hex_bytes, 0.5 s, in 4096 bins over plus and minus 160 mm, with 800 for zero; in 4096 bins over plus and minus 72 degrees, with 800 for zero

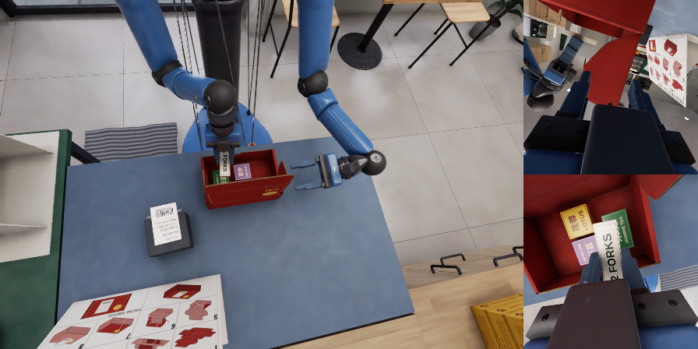R -35 711 286, 3 94 -35, -100 1 -6, 30. L 184 678 224, -96 24 -16, 18 11 -98, 56. Base. Camera 843, 11 94 32, 99 -11 0

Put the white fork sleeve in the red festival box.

85328D8EC81B7CD770C0780080080080080080066C800800800
